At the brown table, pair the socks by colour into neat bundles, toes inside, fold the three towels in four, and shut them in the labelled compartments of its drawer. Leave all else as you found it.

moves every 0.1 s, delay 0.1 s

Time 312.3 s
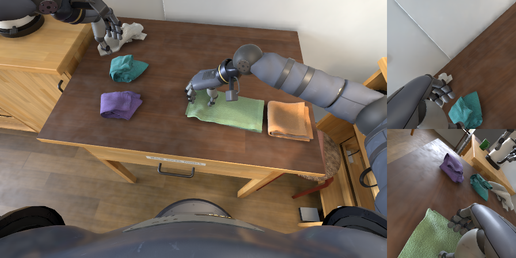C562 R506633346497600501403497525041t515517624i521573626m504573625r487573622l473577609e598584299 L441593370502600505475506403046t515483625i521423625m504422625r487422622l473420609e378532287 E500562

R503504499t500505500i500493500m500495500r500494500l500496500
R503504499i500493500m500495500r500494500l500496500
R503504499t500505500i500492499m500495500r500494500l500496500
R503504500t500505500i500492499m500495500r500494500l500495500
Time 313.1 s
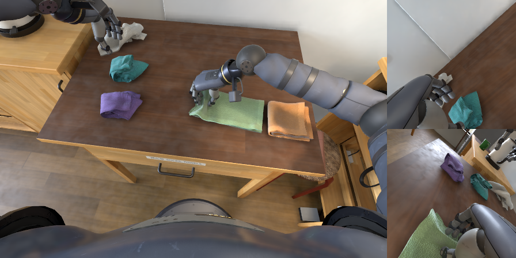C562 R508633345497600501403497525021t515524625i521560626m504562625r487559622l472566609e600584298 L441593370502600505475506403046t515483625i521423625m504422625r487422622l473420609e378532287 E500562

R504504500t500507499i500493499m500495500r500494499l500494500
R504504499t500507500i500493499m500495500r500494500l500494500
R503504499i500493499m500495500r500495500l500494500
R503504499t500507500i500493499m500495500r500495500l500494500
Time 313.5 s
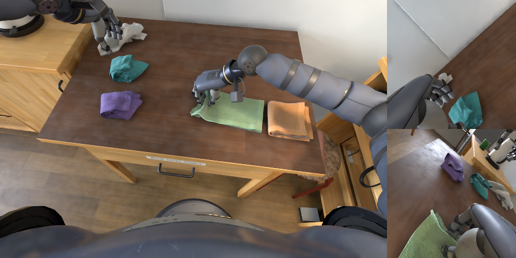C562 R509633345497600501403497525012t515529625i521555626m504557625r487552622l472558609e601584297 L441593370502600505475506403046t515483625i521423625m504422625r487422622l473420609e378532287 E500562

R504504499t500503499i500493498m500494499r500496500l500494500
R504504499i500497499m500494499l501494500
R504504499m500494499l501495500
R504504499m500494499
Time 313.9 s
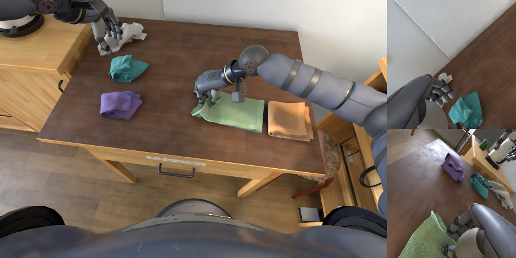C562 R510633345497600501403497525009t514529625i521553626m504552626r487548622l472551610e601584297 L441593370502600505475506403046t515483625i521423625m504422625r487422622l473420609e379532287 E500562

Rt501511498i500493498m500498499
R503504500t503524493i499487495m501495497 L500500500
Rt504536486i498480492m501491495
Rt505537483i497479490m501489494
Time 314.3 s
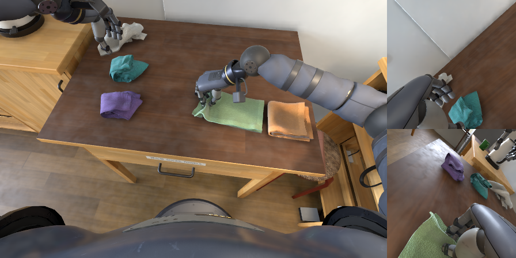C562 R510633345497600501403497525005t514531625i521551626m504552626r487547622l473549610e602584296 L441593369502600505475506403046t515483625i521423625m504422625r487422622l473420609e378532287 E500562

Rt505537483
Rm501488494
Ri497479490
hold
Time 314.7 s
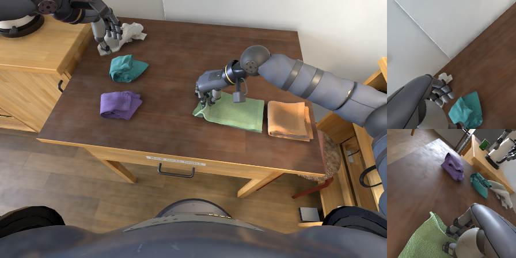C562 R510633345497600501403497525004t514532625i522551626m506552626r487548622l473549610e602584296 L441593369502600505475506403046t515483625i521423625m504422625r487422622l473420609e378532286 E500562

hold
R504497499500500502500
R507491498500500504500
R509487498501500505500
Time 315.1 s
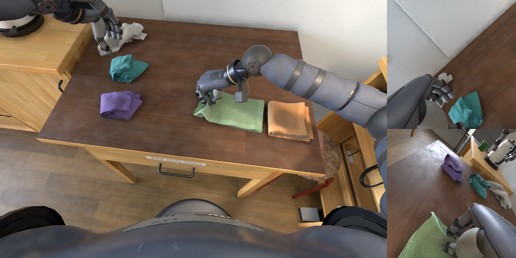C562 R511632344495600501403495525004t514532624i521551626m506552626r487548622l473549610e603583296 L441593369502600505475505403046t515483625i521423625m504422625r487422622l473420609e378532286 E500562

R510485498501500506500
R510485497501500507500
R512487497501500507500
R513488497502500507500
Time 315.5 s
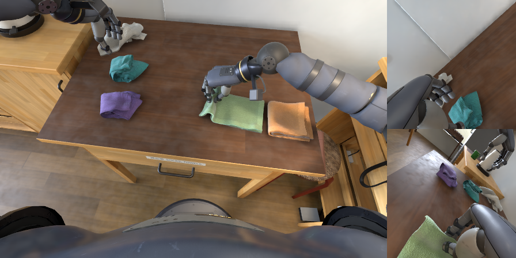C562 R515625343486599503404485525004t514533624i521552626m506552626r487548622l473549610e608582291 L441593369502600505475505403046t515483625i521423625m504422625r487422622l473420609e378532286 E500562

R514490496502500507500
R515490496502500507500
R516492496502500507500
R516493496502500508500
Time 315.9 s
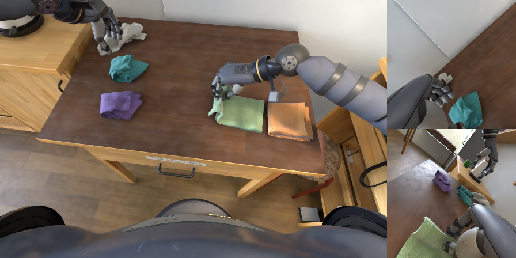C562 R521621342475597506407474525004t514533624i521552626m506552627r487548622l473549610e615582284 L441593369502600505475505403046t515483625i521423625m504422625r487422622l473420609e378532286 E500562

R515495496501500507500
R509497498501500504500
hold
R500500500
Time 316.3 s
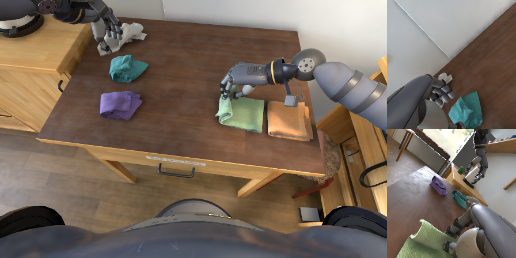C562 R526619340467594509409466524004t514534624i521552626m506553627r487548622l473549610e620582277 L441593369502600505475506403046t515483625i521423625m504422625r487422622l473420609e378532286 E500562

hold
hold
R503500499500500502500
R506501498501500504500
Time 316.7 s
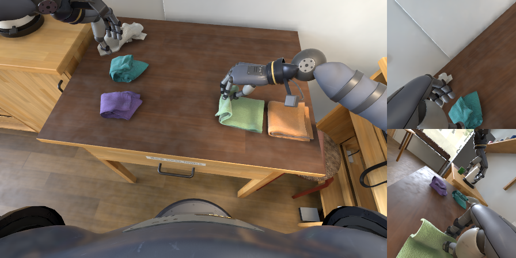C562 R526619340467594509409466524004t514534624i521552626m506553627r487548622l473549610e620582277 L441593369502600505475505403046t515483625i521423625m504422625r487422622l473420609e378532286 E500562

R510502497501500507500
R513503497502500508500t505535484
R515504496502500508500
R515505496502500509500
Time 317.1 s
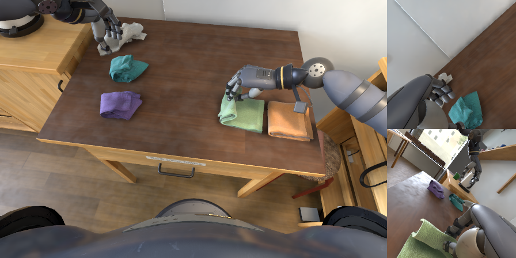C562 R531619339458590511413456523004t514534624i521553626m506553627r487548622l473549610e622583271 L441593369502600505475505403046t515483625i521423625m504422625r487422622l473420609e378532286 E500562

R515506496502500509500
R516507496502500508500
R517508496502500508500i497476489e503505485
R516509496502500507500
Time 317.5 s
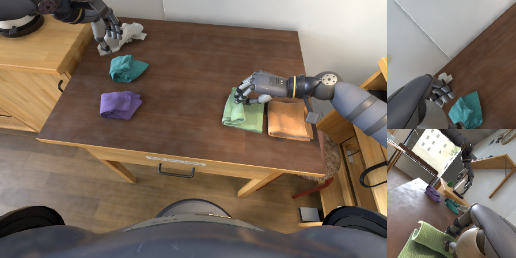C562 R537622337446583514420444521003t515535624i521553626m506553627r487548622l473549610e624586263 L441593369502600505475505403046t515483625i521423625m504422625r487422622l473420609e378532286 E500562

R513508496502500506500
R511508497501500505500
R508507498501500504500m499485492
R505505498
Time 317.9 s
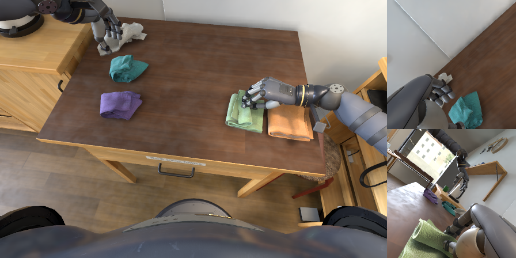C562 R543625336439578516425437520003t515535624i523553626m507553628r487548622l473549610e625589258 L441593369502600505475505403046t515483625i521423625m504422625r487422622l473420609e378532286 E500562

R502502499500500501500t504534484
hold
hold
R501500500499499496500
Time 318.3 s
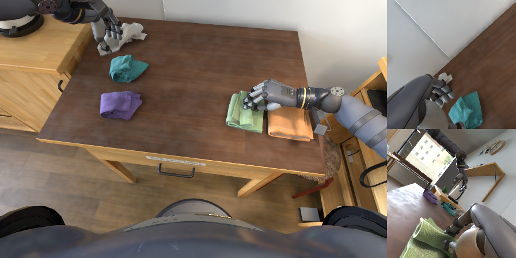C562 R544626336438577516426436520003t516535624i523553626m509553628r487548622l473549610e624590256 L441593369502600505475505403046t515483625i521423625m504422625r487422622l473420609e378532286 E500562

R502500499498499492500t503527489i497483493m496489494r500503500l498504500
R503500499498500491500t501507497i498502499m495505498r499517502l497514501
R503500499498500491500t499487500i498520500m496519498r498529502l499526501
R502499499498500491500t499481501i497521500m498518499r500524499
